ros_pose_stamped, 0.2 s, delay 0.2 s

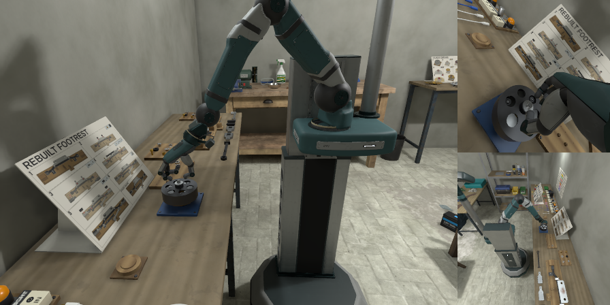R 221 -508 93, 0 0 -100, 28 -96 0, 20, tips 17 22 106, 17 71 108, 6 43 74. Base. Camera 966 -264 508, -92 -9 -39, -8 100 -4
pose: {position: {x: 0.2208, y: -0.5080, z: 0.0934}, orientation: {x: 0.990, y: 0.140, z: -0.001, w: 0.002}}
gripper: {position: 0.0199}
thumb: {thumb_x: 0.0167, thumb_y: 0.0225, thumb_z: 0.1063}
index: {index_x: 0.0167, index_y: 0.0713, index_z: 0.1078}
middle: {middle_x: 0.0062, middle_y: 0.0435, middle_z: 0.0737}
base: {forward: 0.0000, left: 0.0000, turn_left: 0.000}

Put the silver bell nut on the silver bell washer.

pose: {position: {x: 0.2205, y: -0.5072, z: 0.0974}, orientation: {x: 0.990, y: 0.140, z: -0.002, w: 0.001}}
gripper: {position: 0.0204}
thumb: {thumb_x: 0.0168, thumb_y: 0.0224, thumb_z: 0.1063}
index: {index_x: 0.0166, index_y: 0.0714, index_z: 0.1077}
middle: {middle_x: 0.0062, middle_y: 0.0435, middle_z: 0.0738}
base: {forward: 0.0001, left: 0.0000, turn_left: 0.000}
